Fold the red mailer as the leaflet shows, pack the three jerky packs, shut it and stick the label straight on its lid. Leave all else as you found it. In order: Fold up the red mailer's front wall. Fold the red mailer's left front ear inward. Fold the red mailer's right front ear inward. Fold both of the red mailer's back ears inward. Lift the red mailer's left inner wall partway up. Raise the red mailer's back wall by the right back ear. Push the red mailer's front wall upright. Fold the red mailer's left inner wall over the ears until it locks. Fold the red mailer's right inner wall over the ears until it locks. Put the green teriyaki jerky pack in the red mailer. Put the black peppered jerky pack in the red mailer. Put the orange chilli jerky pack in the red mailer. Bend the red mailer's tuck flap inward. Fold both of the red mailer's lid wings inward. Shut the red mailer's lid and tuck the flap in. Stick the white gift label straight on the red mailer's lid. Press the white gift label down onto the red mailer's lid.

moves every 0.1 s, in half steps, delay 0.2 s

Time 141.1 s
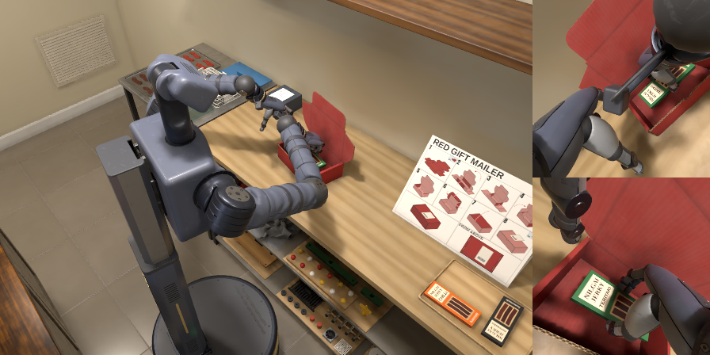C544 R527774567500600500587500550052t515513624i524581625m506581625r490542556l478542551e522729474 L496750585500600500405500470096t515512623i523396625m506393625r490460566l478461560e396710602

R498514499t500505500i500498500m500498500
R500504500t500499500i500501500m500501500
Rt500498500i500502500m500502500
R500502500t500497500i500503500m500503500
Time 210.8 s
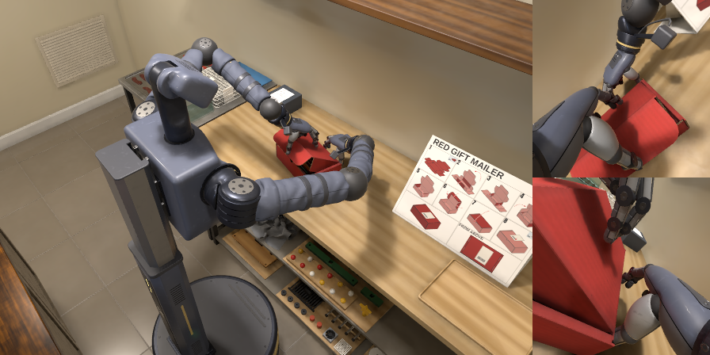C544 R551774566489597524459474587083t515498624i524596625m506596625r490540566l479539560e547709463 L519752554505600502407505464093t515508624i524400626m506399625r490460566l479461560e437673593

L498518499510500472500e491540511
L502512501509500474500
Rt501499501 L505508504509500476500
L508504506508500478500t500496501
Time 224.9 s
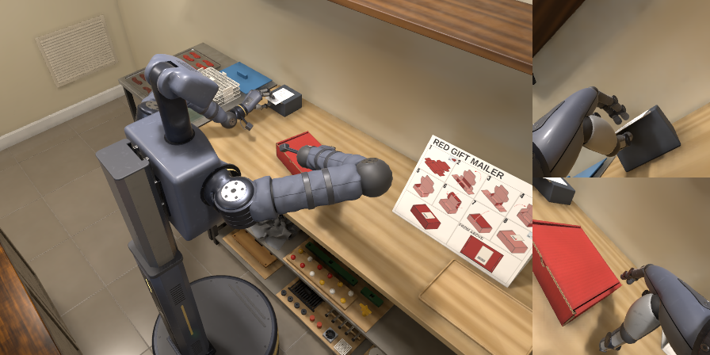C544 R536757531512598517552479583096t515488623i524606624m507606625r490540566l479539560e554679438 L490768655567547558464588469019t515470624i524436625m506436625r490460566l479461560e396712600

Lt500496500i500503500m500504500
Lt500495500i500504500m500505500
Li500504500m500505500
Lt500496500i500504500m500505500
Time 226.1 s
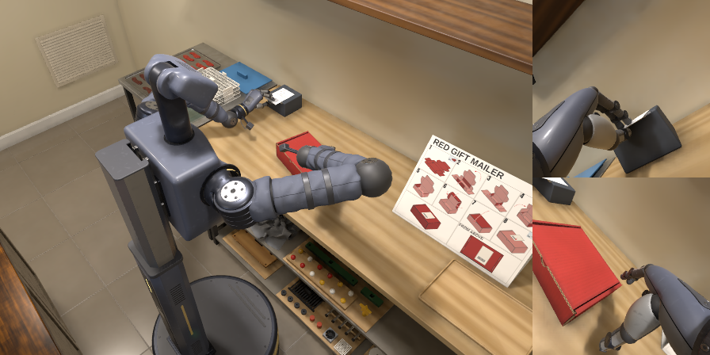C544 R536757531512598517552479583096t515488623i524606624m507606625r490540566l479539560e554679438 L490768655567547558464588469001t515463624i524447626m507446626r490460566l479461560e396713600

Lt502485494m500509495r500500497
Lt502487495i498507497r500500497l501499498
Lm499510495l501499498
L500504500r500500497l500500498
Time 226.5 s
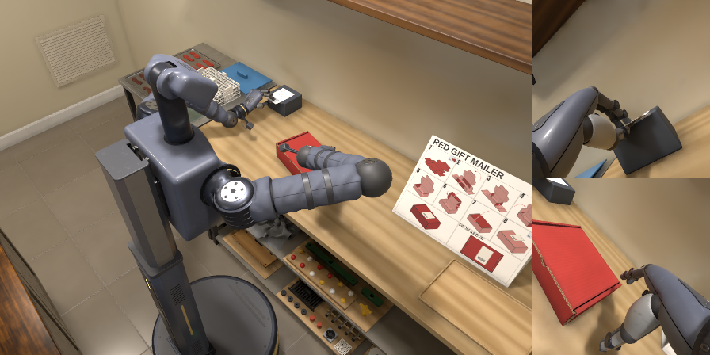C544 R536757531512598517552479583096t515488623i524606624m507606625r490540566l479539560e554679438 L490768655567546558465589470000t515459623i524446625m507446625r490460562l479461556e397713600

Ll500500498
Lr500499497l500500498
hold
L497492500r500499498l500499498
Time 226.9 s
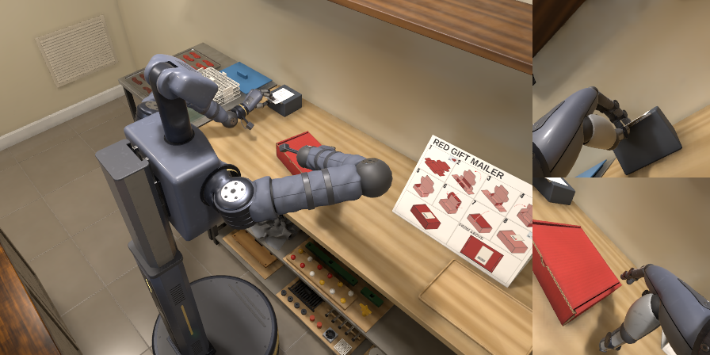C544 R536757531512598517552479583096t515488623i524606624m507606625r490540566l479539560e554679438 L491768655567546558465589470000t515459623i523447625m506446625r490460559l479460554e397713600

L493466496e482472506
L491436492
L489412491t501488495i499507497r499499499l500499499
L497406482500502500500
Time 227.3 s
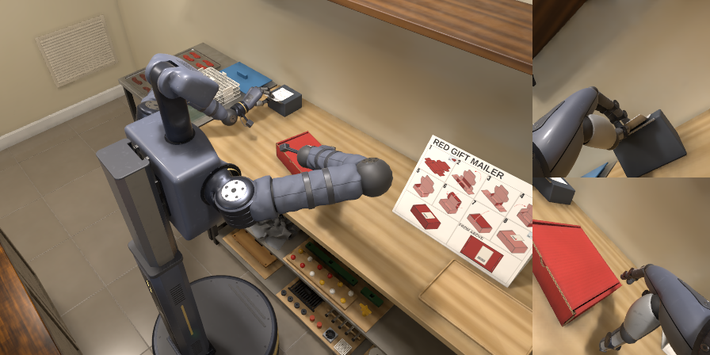C544 R536757531511598517552479583096t515488623i524606624m507606625r490540566l479539560e554679438 L490763655567547558464588469000t515458623i523447625m506448624r490459557l478459552e395710600

L509420458500504500500
L520444433500506500500r500498499
L528474414500508500500e494486500
L531492404501508498500
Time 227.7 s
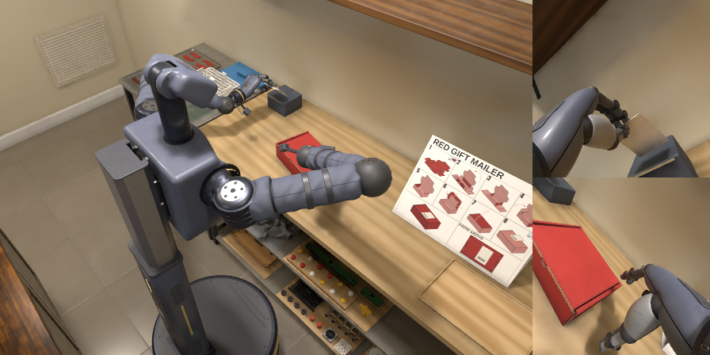C544 R536757531512598517552479583096t515488623i524606624m507606625r490540566l479539560e554679439 L490745648568547557464588470000t515459623i523448625m506448624r490458556l478458551e384701600

L534500401501508498500
L533502402500508500500
L533498402500508500500e527506505
L531500401500508500500e535506505
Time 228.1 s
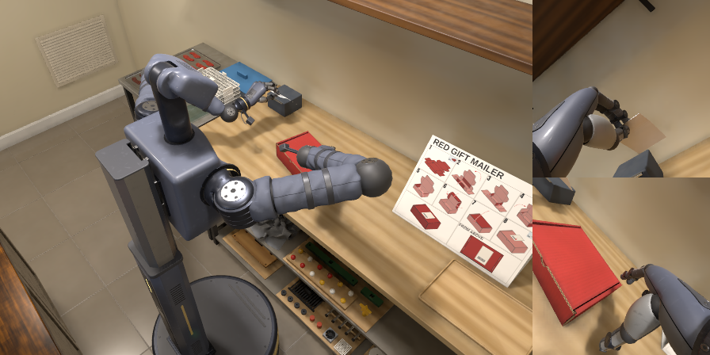C544 R536757531512598517552479583096t515488623i524606624m507606625r490540566l479539560e554679438 L497743627571547553462588472000t515459623i523448625m506448624r490457556l478458551e385701601

L531500401500508500500e539514504
L533502402500508500500e544516503
L533498402500510500500e550520500
L531500401500510500500e554522498
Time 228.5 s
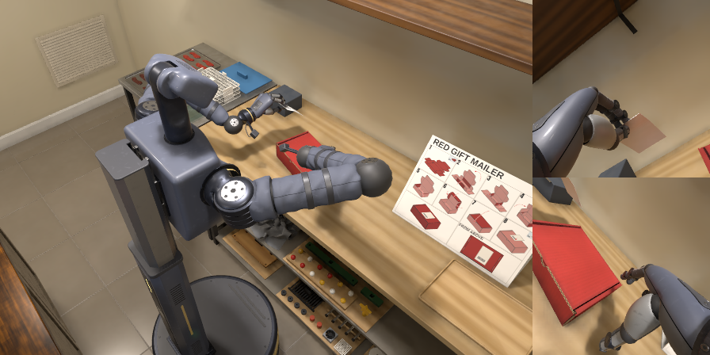C544 R536757531512598517552479583096t515488623i524606624m507606625r490540566l479539560e554679439 L504743605574547548460588475000t515459623i523448625m506448624r490457556l478458551e392703602

L531500401500508500500e562526495
L535498402500508500500e570526491
L538498404500506500500t500488496m500507497e576526488
L543500405500504500500e582532480
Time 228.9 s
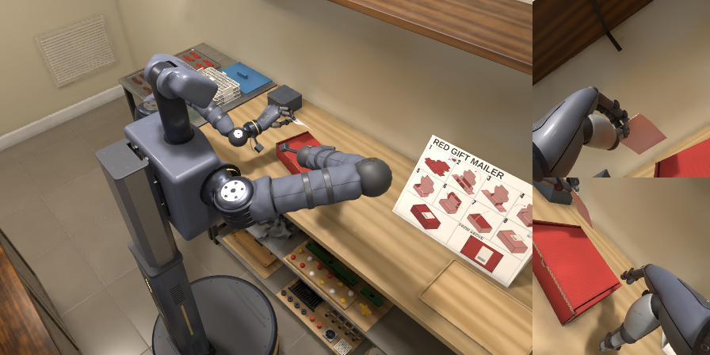C544 R536757531512598517552479583096t515488623i524606624m507606625r490540566l479539560e554679439 L511743583577547544459588477000t515459623i523448625m506448624r490457556l478458551e404708601

L547500406e590534471
L542500425e576528472
L522498464e538512485
L504500493
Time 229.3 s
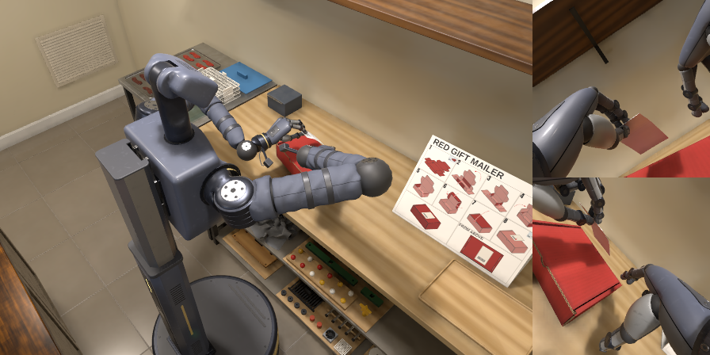C544 R536757531512598517552479583096t515488623i524606624m507606625r490540566l479539560e554679439 L521742562578547542458588478000t515459623i524448625m506448625r490457556l478458551e422715597

L497500503498502499500
L499500502
L500500500
hold
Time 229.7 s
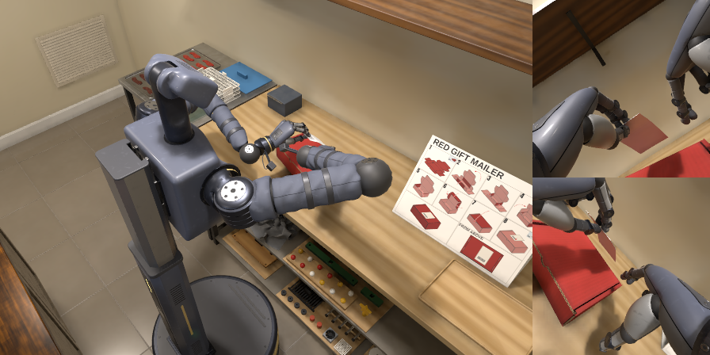C544 R536757531512598517552479583096t515488623i524606624m507606625r490540566l479539560e554679438 L523743560578547541459588478000t515459623i524448625m506448625r490457556l478458551e427716595

hold
L500500500
hold
hold
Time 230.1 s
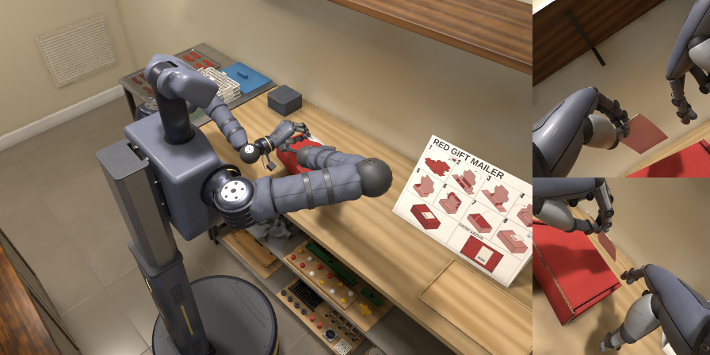C544 R536757531512598517552479583096t515488623i524606624m507606625r490540566l479539560e554679438 L523743560578547541458588478000t515459623i524448625m506448625r490457556l478458551e427716595

hold
hold
L500500500
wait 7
Lt499488495m499508495
hold
hold
hold
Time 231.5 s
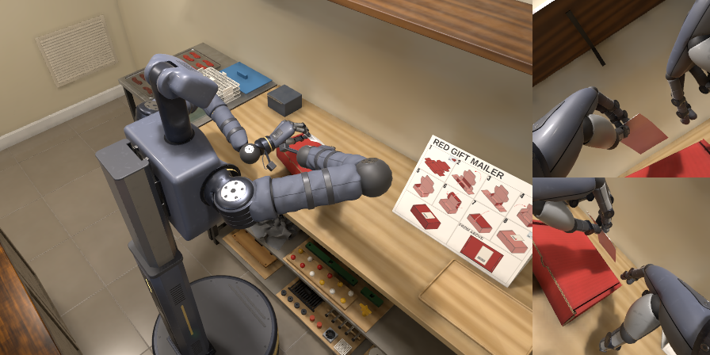C544 R536757531512598517552479583096t515488623i524606624m507606625r490540566l479539560e554679438 L523743560578547541458588478000t515459623i524448625m506448625r490457556l478458551e427716595

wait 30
Lt498489496
hold
hold
hold
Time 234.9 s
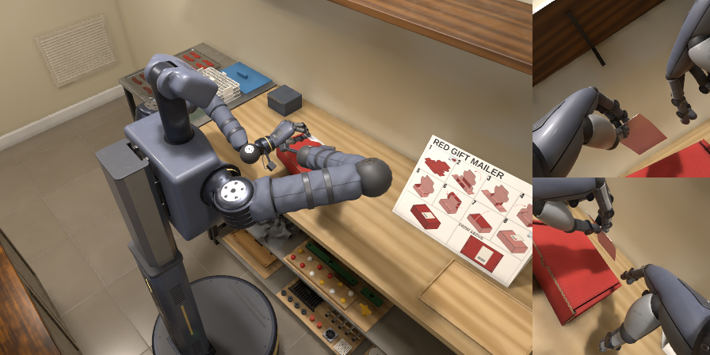C544 R536757531512598517552479583096t515488623i524606624m507606625r490540566l479539560e554679438 L523743560578547541458588478000t514459623i523448625m506449625r490457556l478458551e427716595

hold
hold
hold
Li499506498m500507497
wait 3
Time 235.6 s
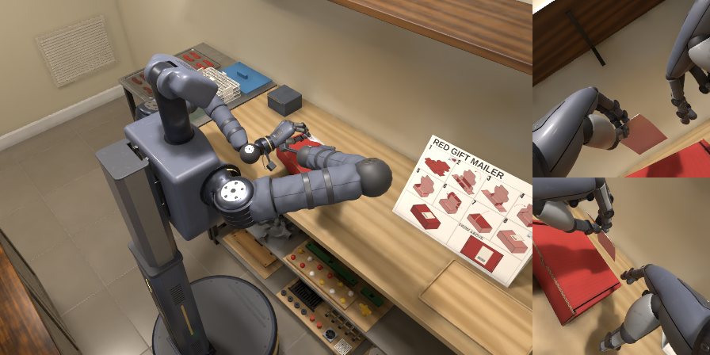C544 R536757531512598517552479583096t515488623i524606624m507606625r490540566l479539560e554679438 L523743560578547541458588478000t514459623i524448625m506449625r490457556l478458551e427716595

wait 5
Lt499488496m499507496
hold
L497514497503502503500
L494536495507504504500
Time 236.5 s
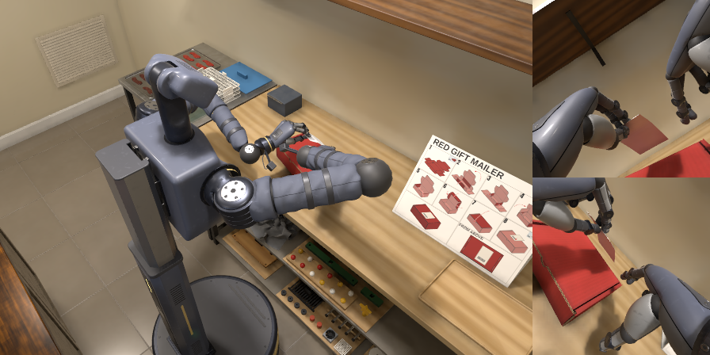C544 R536757531512598517552479583096t515488623i524606624m507606625r490540566l479539560e554679438 L523743560578547541458588478000t514459624i524448625m506448625r490457556l478458551e427716595

L495544496507504504500
L497534497e504510495
L498520499
L500508500
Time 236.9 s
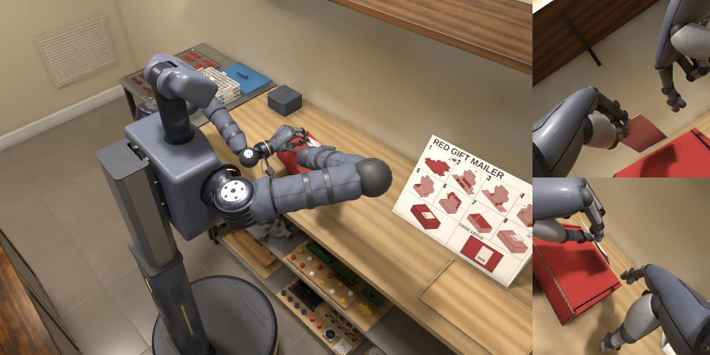C544 R536757531512598517552479583096t515488623i524606624m507606625r490540566l479539560e554679438 L522749559578547541456588482000t514459624i524448625m506448625r490457556l478458551e427719594

hold
hold
hold
hold
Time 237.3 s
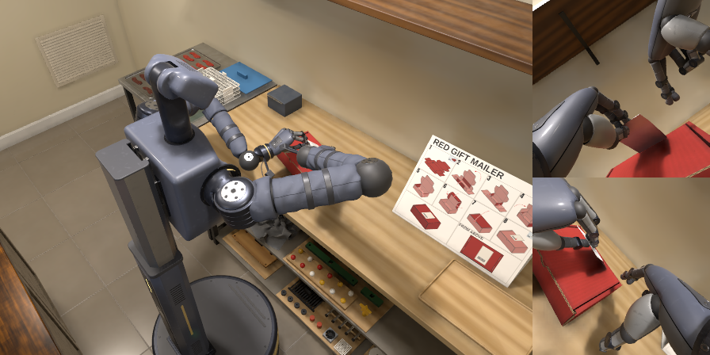C544 R536757531512598517552479583096t515488623i524606624m507606625r490540566l479539560e554679438 L522752559578547541456588483000t514459624i524448625m506448625r490457556l478458551e427720594

hold
hold
hold
hold
Lt500488495i498506497m500508495
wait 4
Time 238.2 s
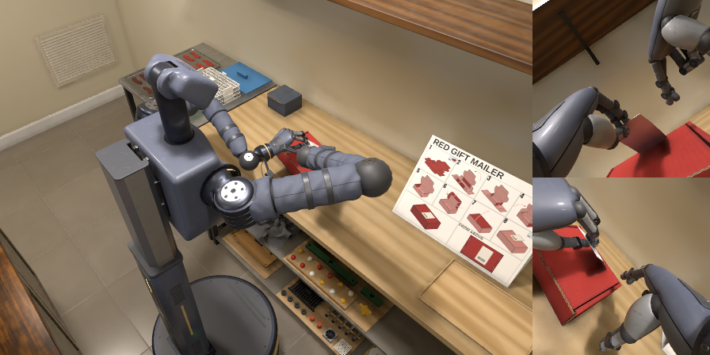C544 R536757531512598517552479583096t515488623i524606624m507606625r490540566l479539560e554679438 L522751559578547541456588483000t514459623i524448625m506448625r490457556l478458551e427720594

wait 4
L491510495
L482520490
L479526490
L482530490
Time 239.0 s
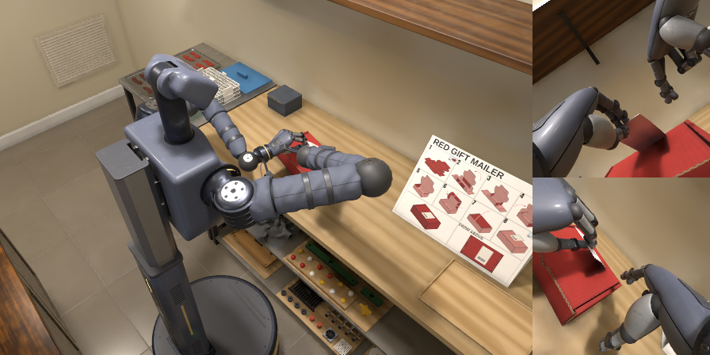C544 R536757531512598517552479583096t515488623i524606624m507606625r490540566l479539560e554679438 L521753558578547541456588483000t514459623i523448624m507449625r490457556l478458551e427720594

L485532493
L490534494e502514491
L493532496e505512491
L497530497e504514493
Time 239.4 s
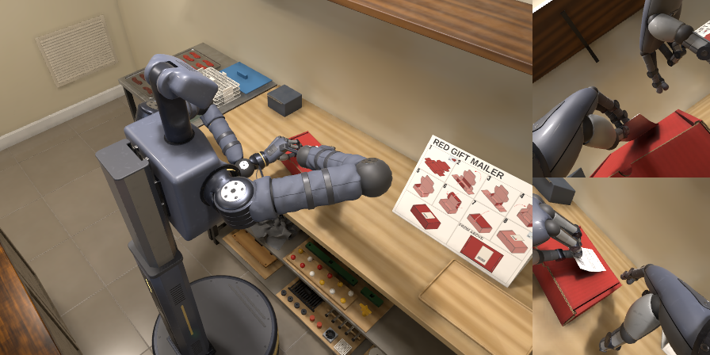C544 R536757531512598517552479583096t515488623i524606624m507606625r490540566l479539560e554679438 L517760557578547541456588483000t514459623i523448624m507449625r490457556l478458551e425725592

L498518499
hold
hold
hold
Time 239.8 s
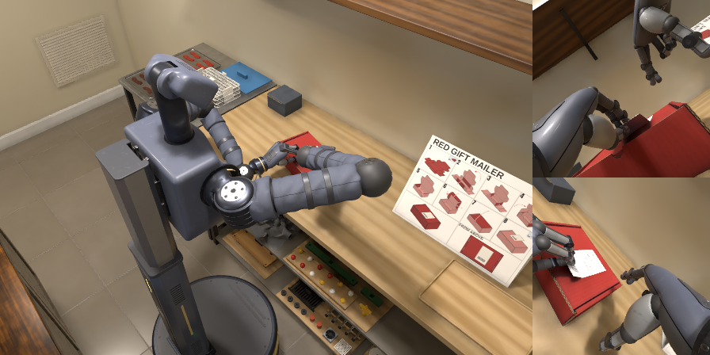C544 R536757531512598517552479583096t515488623i524606624m507606625r490540566l479539560e554679438 L516765556578547541456588483000t514459623i523448624m507449625r490457556l478458551e426727591

hold
L500500500
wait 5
Lt501488496i499505498
hold
hold
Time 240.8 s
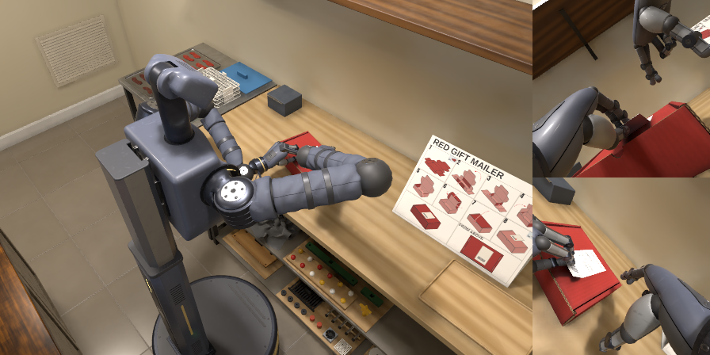C544 R536757531512598517552479583096t515488623i524606624m507606625r490540566l479539560e554679438 L516765556578547541456588483000t514459623i523448624m507449625r490457556l478458551e426727591

hold
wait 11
R477508533
R453518565e489514590
R446530577e485524599
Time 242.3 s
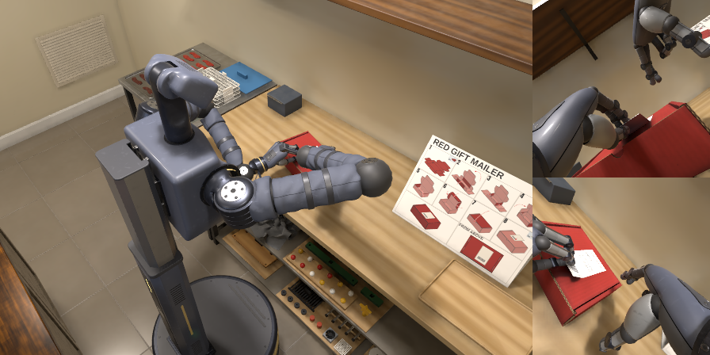C544 R536757531512598517552479583096t515488623i524606624m507606625r490540566l479539560e554679438 L516765556578547541456588483000t515459624i524448625m507448625r490457556l478458551e426727591

R451536571e481532588
R467544545502500501500e485538558
R486546522e489538535
R499540507
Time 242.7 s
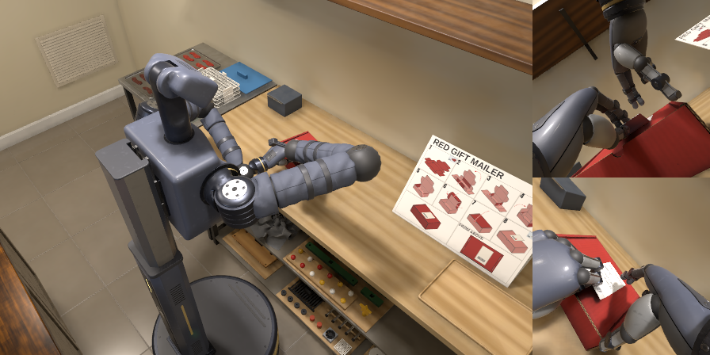C544 R526763546511598517552480583096t515488623i524606624m507606625r490540566l479539560e550684458 L516765556578547541456588483000t515459624i524448625m507448625r490457556l478458551e426727591

R503528503
R500518500
hold
hold
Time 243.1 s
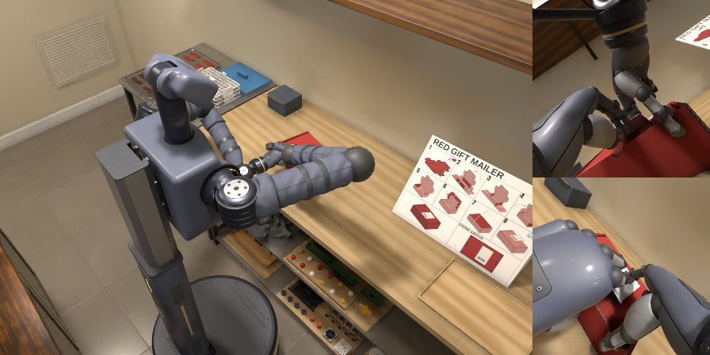C544 R524770549512598519552478583096t515488623i524606624m506607624r490540566l479539560e549690463 L516764556578547541456588483000t515459624i524448625m507448625r490457556l478458551e426727591

hold
Rm500498502
Ri500499500m500497502
hold
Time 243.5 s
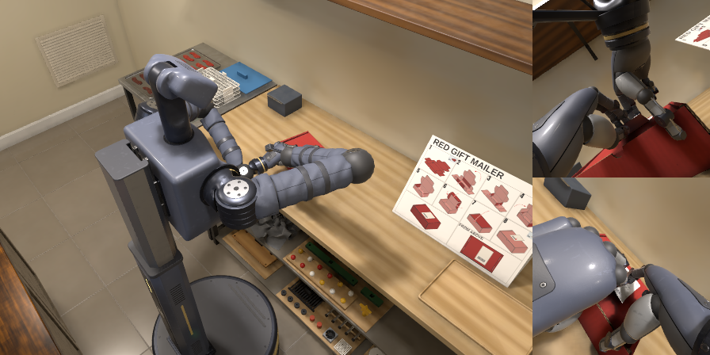C544 R524771549512597520552477582096t515488623i524607624m506608624r490540566l479539560e549691463 L516765556578547541456588483000t515459624i524448625m507448625r490457556l478458551e426727591

Rm501497502
Rm501497502
Lt501490496i499504498m499507496
Rm501496501 L502500501t500496499i500502500m500503499
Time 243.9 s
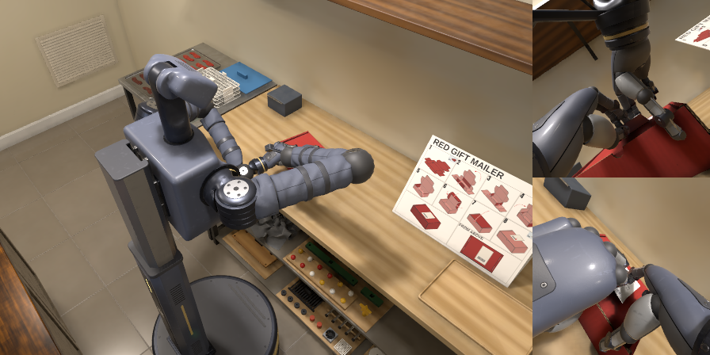C544 R524770549512597520552477582096t515488623i524606624m506608625r490540566l479539560e549691463 L516764556578547541456588483000t515459624i524448625m507448625r490457556l478458551e426727591

L503498503t500501500i500499500m500499500
L503496503t500502500i500498500m500498500
L503496503t500503500i500497500m500497500
L504498501t500504500i500496500m500496500
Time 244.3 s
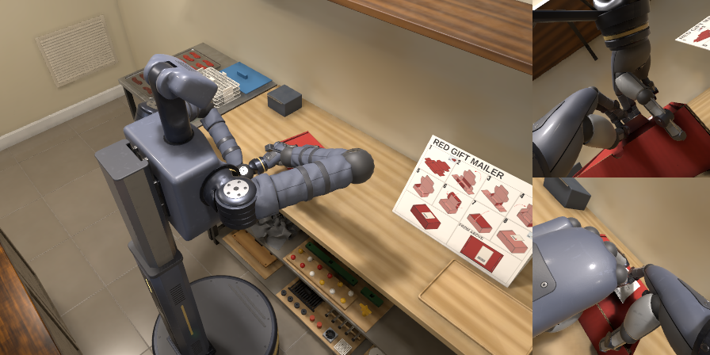C544 R524770549513597520552476582096t515488623i524606624m506607625r490540566l479539560e549691463 L516764556578547541456588483000t515460624i524447625m507448625r490457556l478458551e426727591

Rm501495501 L504498501t500504500m500495500r500501502l500501501
Rm501495502 L500496500t500512500i500491500m500489500r500502504l500501504
L496496499t500513500i500491500r500504505l500501503
Rm501495502 L496498499t501512500r500501506l501501505
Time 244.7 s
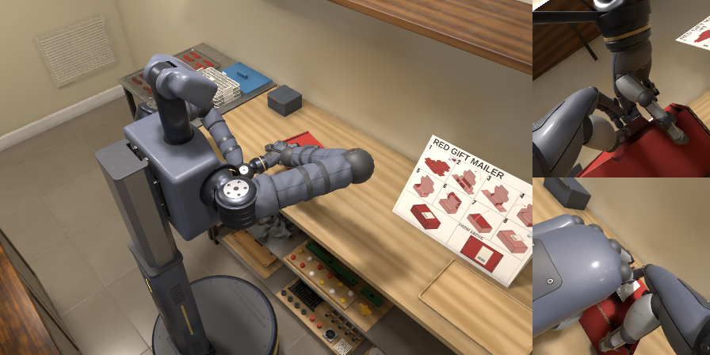C544 R524770549513597520552476582096t515488623i524606624m506607625r490540566l479539560e549691463 L517763556578547541456588483006t515464624i524443625m507443625r490457556l478459551e426727591

L494498498t500507500i500497501r500500504
L491496495r500499503l500500503
L490498494t499507499i500495500m499495500r500500502l500500502
L484498491t499507499r500500502
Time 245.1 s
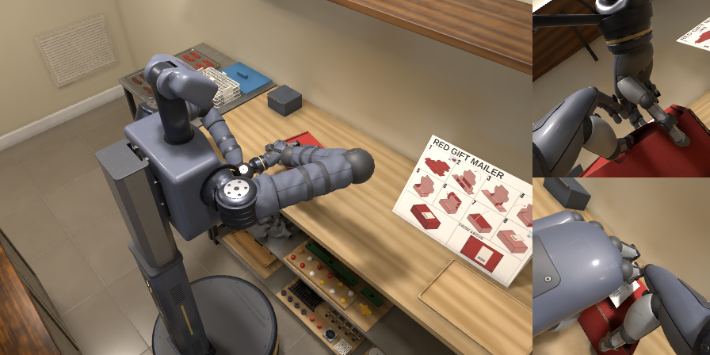C544 R524770549513597520552476582096t515488623i524606624m507607625r490540566l479539560e549691463 L516763556578547541456588483028t516477624i524434625m507434625r490459563l478460557e426726591

R503512497 L478496489m500496500
L475496487t498505500l501500501
Rm498495501 L479498490
L488500495t499502501l500501501e499496502
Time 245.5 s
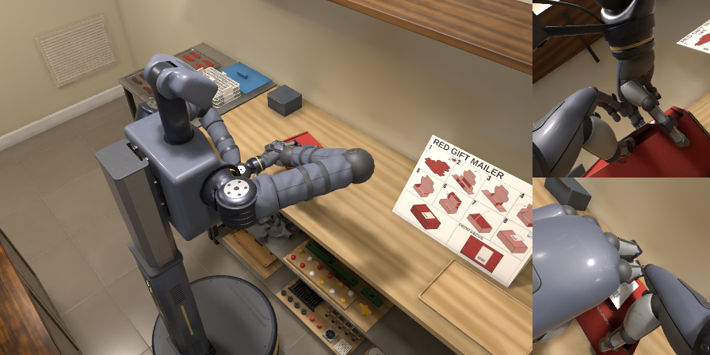C544 R524770549512597520551476582096t515488623i524606624m508607625r490540566l479539560e549691463 L513761554578547541456588483037t516481623i524429625m506429625r490459565l478460558e424727591

Lt500497501r500501501
Rm498494502 Lt500494500
Rm498494502 Lt500495500
Rm497494502 Lt500497500
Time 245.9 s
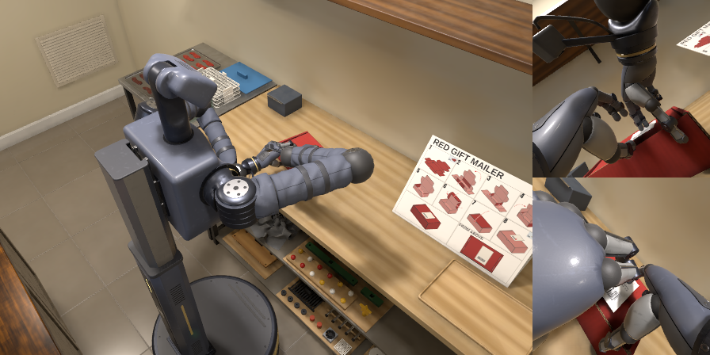C544 R524770549512597520551477583096t515488623i524606624m507607625r490540566l479539560e549691463 L510761553578547541456588483040t515483624i524429625m507429625r490460566l478461560e424727591

hold
hold
Rm498493502 L504502501
hold
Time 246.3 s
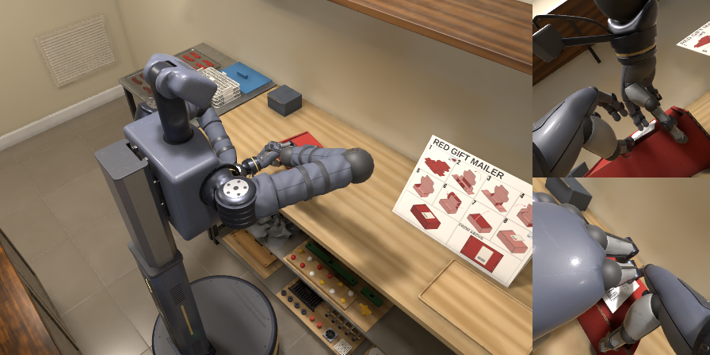C544 R524770549512597520551477583096t515488623i524606624m507607625r490540566l479539560e549691463 L510761553578547541456588483034t515478624i524429625m507429625r490460566l478461560e424727591

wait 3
Rm498492501
hold
hold
Rm498492502
hold
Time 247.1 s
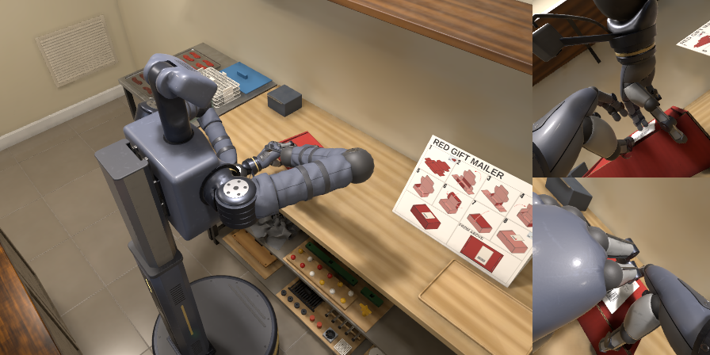C544 R524770550512597520551477583096t515488623i524606624m506607625r490540566l479539560e549691463 L511761553578547541456588483034t515478624i524429625m507429625r490460566l478461560e424727591

hold
hold
hold
Rm498491502
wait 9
Rm497491502
hold
Rm497490502
Rm498490502
hold
R504512495495502503500
hold
R504498495t500513502i500488502m500490501 L491498514
R500466494493504505500t500518502i500483502m500487500 L468486544497498497500
R496446502493510505500t500505502i500486501e495452506 L452476569493496499500e429458535
R497454516492520506500t500497500i500490499m501489499e488462524 L450474575492498504500e419442537
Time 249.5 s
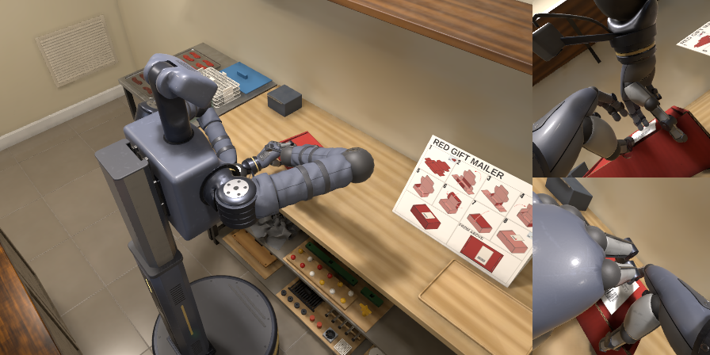C544 R524770549512597519551477583096t515490623i524602625m506604626r490540566l479539560e549690463 L510761554578547541456588483034t515478624i524429625m507429625r490460566l478461560e423726592

R501478524492528509500t500503500i500502500m501500500e482482537 L458476575493504512500e412430533
R505490528491530511500t500515500i500501500m500498500r500500498l500501498 L470478574492510522500e407418527
R507494529489532509500t500502500i500497500m500495500r499500500l501500500 L478478570490512528500e405416517
R507492529491532508500t500501499i500497500m500495500r500500501 L479480569488514529500e399430502
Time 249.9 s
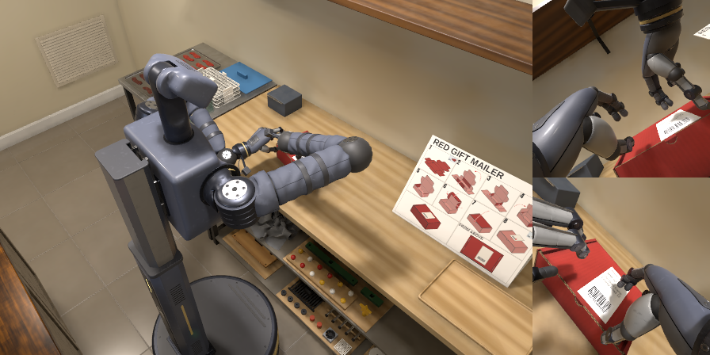C544 R524762552509599513563484576076t515497625i524587625m507590625r490540566l479539560e547684467 L500756569576552539453585478034t515478624i524429625m507429625r490460566l478461560e405714600

R505494528491532508500t500500499i500497500m500495500r500500501l500500501 L478478570490514531500e397440492
R505494528492530509500 L476478569490514531500
R505504522494526508500t500508500i500492500m500491500 L479478569489514532500
R506526515496516505500t500512500i500489500m500489500 L481480570489516532500
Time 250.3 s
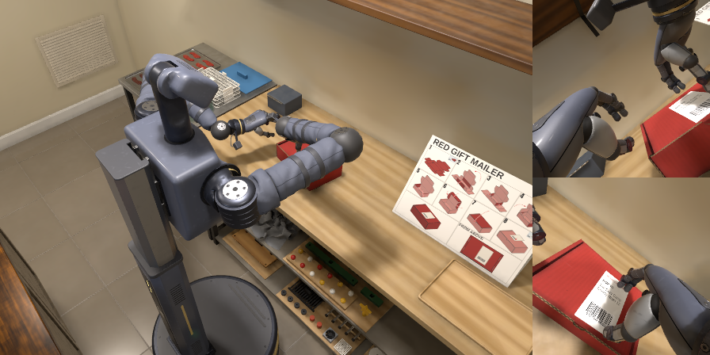C544 R525760558504600504581494559067t515504624i524586626m507586625r490540566l479539560e542683476 L495752585566570527433571477034t515478624i524429625m507429625r490460566l478461560e384699601

R504538508497508503500t500512500i500495500m500495500 L481480563490516528500
R503532503t500504500i500496500m500496500 L483484554489514525500
R500524500t500503500 L486486548491512524500
R500516500t500490500i500510500m500510500 L492486538494508516500
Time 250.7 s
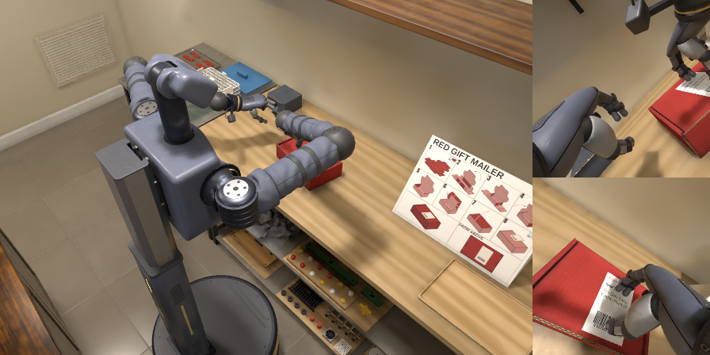C544 R526765561500600500588500548045t515516624i524576626m506576625r490540566l478539560e539688482 L489748599550585514417552481034t515478624i524429625m507429625r490460566l478461560e372689597

Rt500482500i500522500m500523500 L497490519
Rt500479500i500531498m500530499
R503514500497500500500i500529497m500527498
Ri500513497m500520497
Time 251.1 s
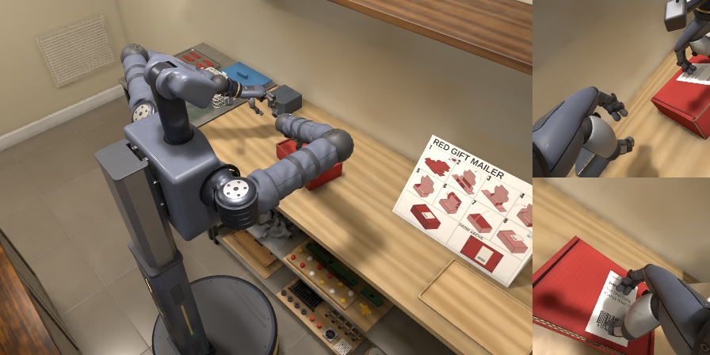C544 R525766562500600501588499547059t515508625i523581626m506584625r490540566l478539560e538690482 L487746606541591507410541484034t515478624i524429625m507429625r490460566l478461560e374678597

Ri500496501m500514498
Ri500492502m500507500
Rt500502500i500494502m500499502 L502500501
Rt500511502i500491503m500488504r500500498l500500499
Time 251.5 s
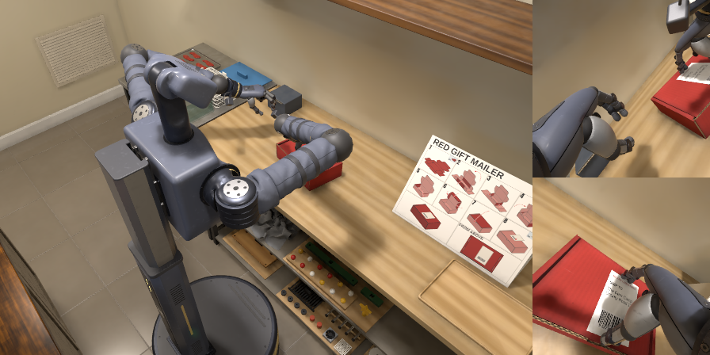C544 R525767562501600500588499547096t515494624i524606624m506610622r490540566l478539560e538690483 L487746607540591507410541484034t515478624i524429625m507429625r490460566l478461560e374678597

Rt500520502i500488503m500482503r500500497l501500497
Rt500526501i499485503m500478502r500500497
Rt501524500i499487502m500481501r500500497l501501497
Rt501515500i499491501m500484501r500500497
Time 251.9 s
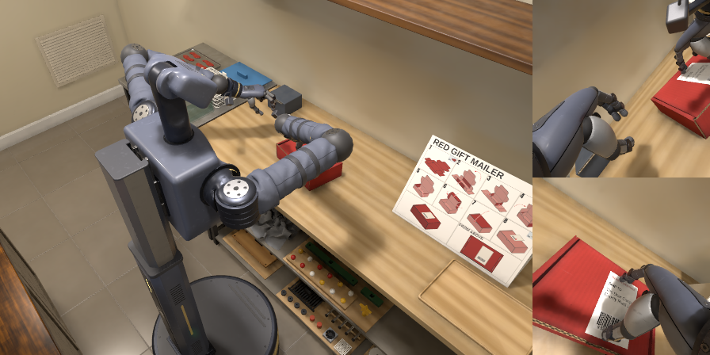C544 R526767562502600501588498547084t515503626i524599626m506606625r490540564l479539558e538690482 L487746607540591507410541484034t515478624i524429625m507429625r490460566l478461560e374678597

Rt500501500i500495500m500493500r500500497l500500498
Rt500491500i500499499m500501500r500500497l500500498
Rt500487500i500502499m500504500l500500498
Rt500484499i500504499m500506500r500501497l500501498
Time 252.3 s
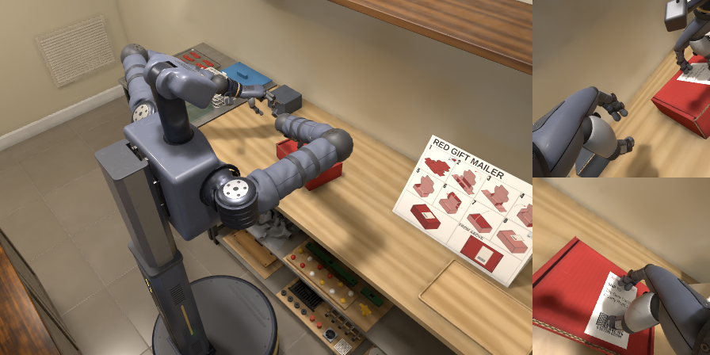C544 R526766562501600501588499547056t515520626i523591627m507590626r490540561l479540555e538690482 L487746607540591507410541484034t515478624i524429625m507429625r490460566l478461560e374678597

Rt500487499m500506500r500501498
Rt500486498i501506499m500508500r500500505l500499504
Ri501507499m500509501l500499504
Ri501507499m500510501
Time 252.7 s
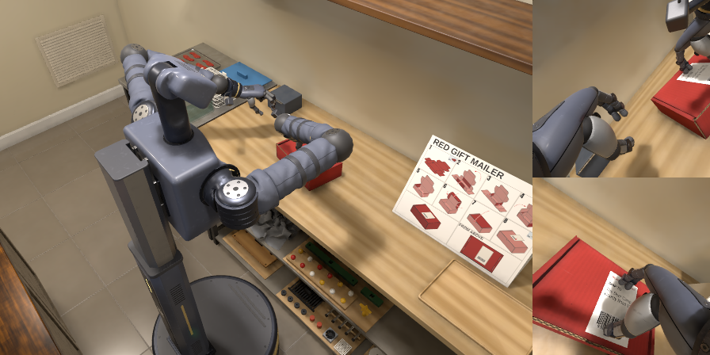C544 R525767562501600501588498547073t515504626i523594626m506592625r490541557l478541553e538690482 L487746607540591507410541484034t515478624i524429625m507429625r490460566l478461560e374678597

Ri500502500m500511501r500500502l500500502
Ri500499500m500512501r500500502
Rm500513500r500500502l500500502
Ri500499500m500512500r500500502
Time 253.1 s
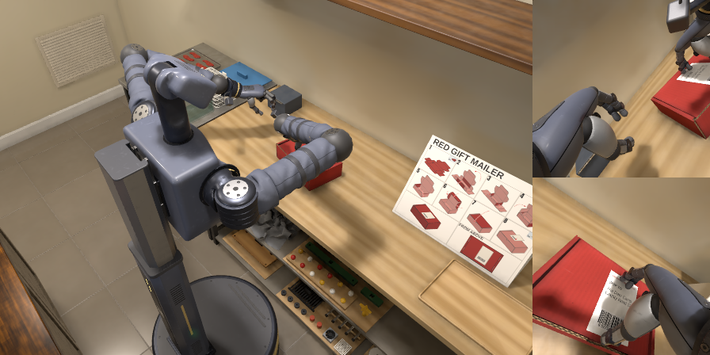C544 R525767562502600501588498547088t515495624i524601625m506594625r490540563l478540557e538690483 L487746607540591507410541484034t515478624i524429625m507429625r490460566l478461560e374678597

hold
R504504498l501499501
R506472492e507474488
R507436482500498503500m500503501e514452478
